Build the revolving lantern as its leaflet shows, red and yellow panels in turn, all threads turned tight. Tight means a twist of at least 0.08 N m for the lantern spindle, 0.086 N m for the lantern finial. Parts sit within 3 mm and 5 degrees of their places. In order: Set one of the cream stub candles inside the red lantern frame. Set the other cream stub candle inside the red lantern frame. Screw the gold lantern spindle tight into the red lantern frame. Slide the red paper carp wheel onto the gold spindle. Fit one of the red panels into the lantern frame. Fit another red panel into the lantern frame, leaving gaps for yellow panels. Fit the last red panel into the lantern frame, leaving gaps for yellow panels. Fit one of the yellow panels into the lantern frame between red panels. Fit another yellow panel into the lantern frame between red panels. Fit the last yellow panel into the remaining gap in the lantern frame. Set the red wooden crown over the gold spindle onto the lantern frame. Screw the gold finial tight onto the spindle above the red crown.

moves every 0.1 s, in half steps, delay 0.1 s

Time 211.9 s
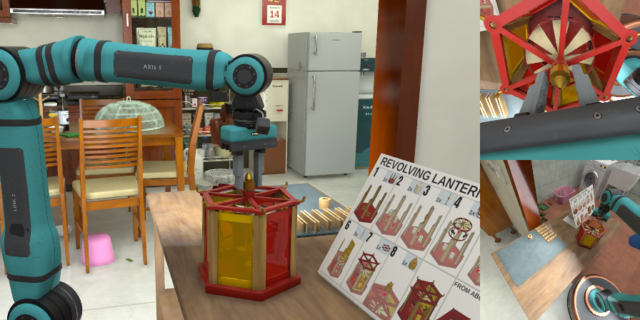C511 R506568515500600501414501450026

hold
R497498501498514499500
R497498501498556499500
R497498501499600502500
R497498501499632502500
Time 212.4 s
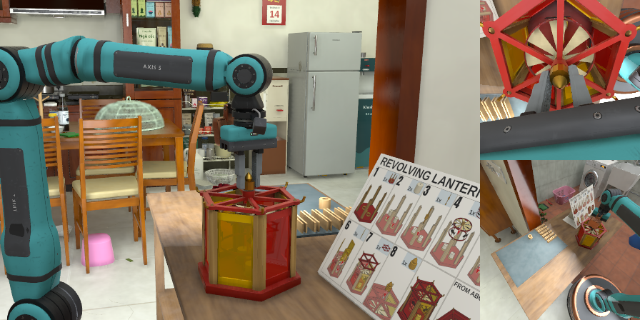C511 R506568515500600500405501469025

R497498501499648502500
R498498502500652500500
R498498500500654500500
R496498501500656500500
R496498502500656500500
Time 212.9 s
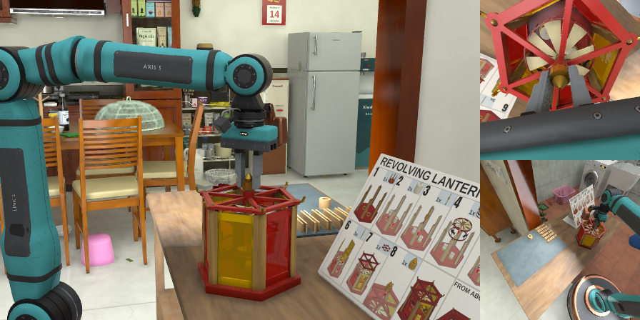C511 R506568515501600500423500563025

R496498501498656501500
R496498502499656502500
R496498503499656502500
R496498501500656500500
R496498502500656500500
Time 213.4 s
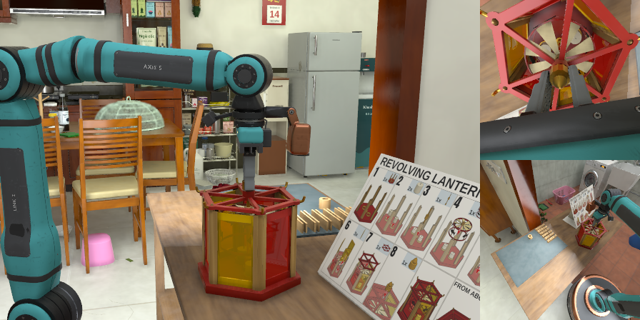C511 R506568515500600500516500599025

R496498503500656500500
R497498503501656502500
R497498502501656502500
R496498504501656501500
R496498502500656500500
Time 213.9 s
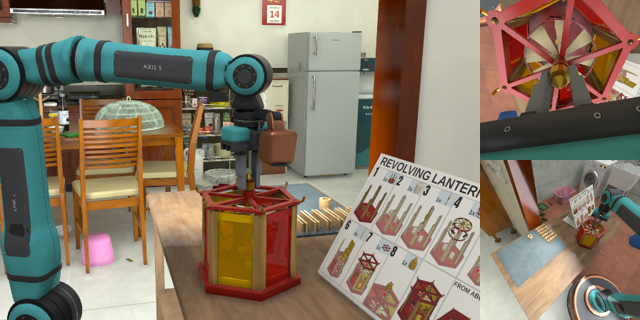C511 R506568515500600500593500536025

R497498503499656502500
R497498504500656502500
R498498504500656502500
R497498503500656502500
R497498504501656502500
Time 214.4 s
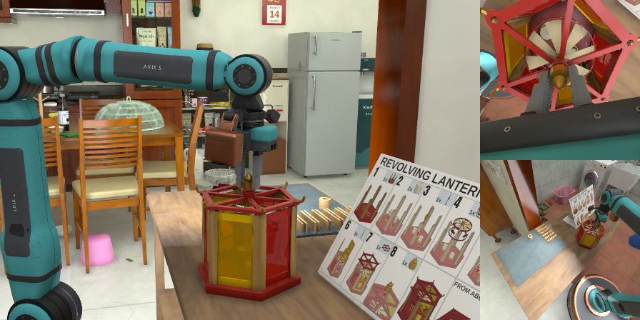C511 R506568515500600500579500438025

R498498504501656502500
R497498503502648501500
R498498504502610501500
hold
hold
